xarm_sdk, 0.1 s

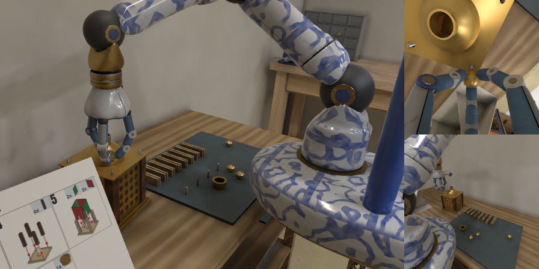R 446 328 198, 0 -1 -100, -100 -2 0, 19, tips 0 -17 146, 15 9 146, -15 9 146. Base. Camera -58 820 542, 46 -80 -39, -85 -52 6
arm.set_servo_cartesian([446.3, 327.8, 197.6, -179.8, -0.6, -88.8])
arm.set_gripper_position(112)
arm.move_thumb(0.0, -17.0, 145.9)
arm.move_index(15.2, 8.7, 146.2)
arm.move_middle(-15.5, 8.5, 146.2)
base.move(0.0, 0.0, 0.0)

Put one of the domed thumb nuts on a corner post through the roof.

arm.set_servo_cartesian([446.2, 327.0, 193.3, -179.7, -0.2, -88.8])
arm.set_gripper_position(25)
arm.move_thumb(0.0, -4.7, 140.0)
arm.move_index(-1.3, 0.3, 136.6)
arm.move_middle(0.0, -1.0, 137.2)
base.move(0.0, 0.1, 0.0)
